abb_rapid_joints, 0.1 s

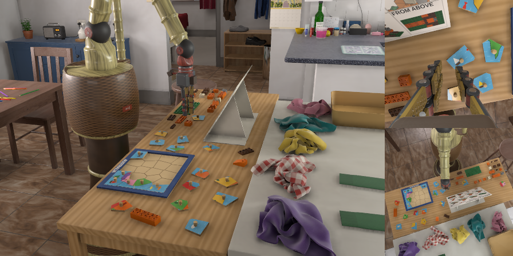R joints -3 20 39 89 -1 31 -7, 577 28 137, 0 -1 -100, 20 -98 1, 25. Torso joints 307. Base. Camera 1633 -1225 725, -59 72 -38, 78 62 -3
MoveAbsJ [-3.2,19.9,39.0,89.5,-1.3,31.2,-7.0], vmax, fine, tool0;
g_MoveTo 24.8;
Set_torso [306.6];
Set_base [0.0,0.0,0.0];

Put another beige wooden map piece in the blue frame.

MoveAbsJ [-10.6,19.2,39.4,90.4,-0.5,30.9,-10.7], vmax, fine, tool0;
